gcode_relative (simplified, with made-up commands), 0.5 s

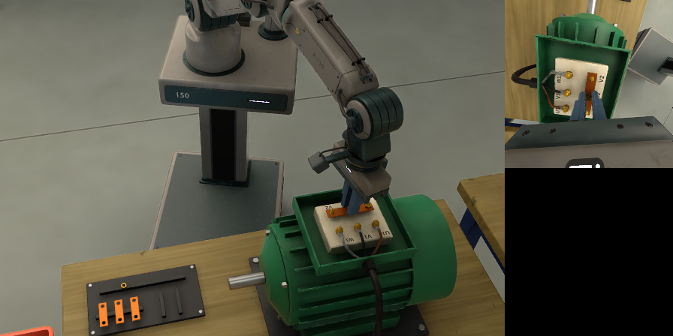R 629 333 290, 0 -2 -100, -84 -54 1, 10. Camera 1323 198 1128, -67 -5 -74, -9 100 3

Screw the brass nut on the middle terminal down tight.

G91 G1 X-1.1 Y2.1 Z0.9 A0.8 B-1.0 C-55.9 S0.0
